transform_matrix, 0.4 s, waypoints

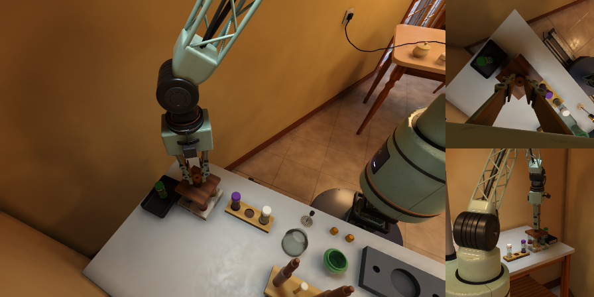R 688 454 170, 0 0 -100, -79 -61 0, 28. Camera 416 755 771, 32 -56 -76, -88 -47 -2
matrix: 0.614 -0.790 0.000 0.688 -0.790 -0.614 -0.004 0.454 0.003 0.003 -1.000 0.170; gripper: 0.028

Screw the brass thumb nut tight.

matrix: -0.015 -1.000 -0.002 0.687 -1.000 0.015 0.003 0.456 -0.003 0.002 -1.000 0.169; gripper: 0.023
